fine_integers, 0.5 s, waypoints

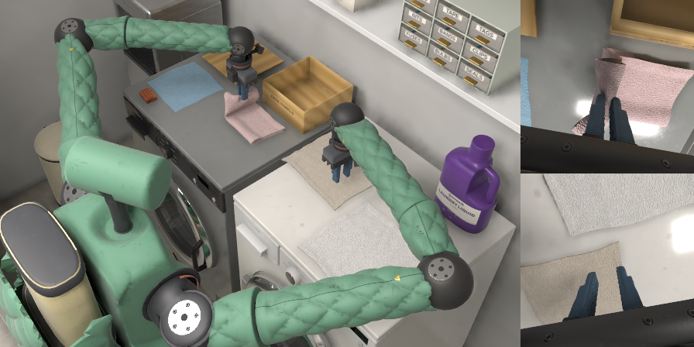R 666 -88 969, 0 0 -100, -100 6 0, 27. L 686 392 936, 0 0 -100, -7 -100 0, 8. Base. Camera -224 -897 2265, 41 54 -73, 78 -62 -2
66639,-8841,96863,21493,-22900,85,2706,68578,39174,93589,31396,-1043,21,815,0,0,0

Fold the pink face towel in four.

66620,-8827,96791,21557,-22829,-66,2705,67973,31532,91705,31402,-1004,-15,533,-63,-62,5
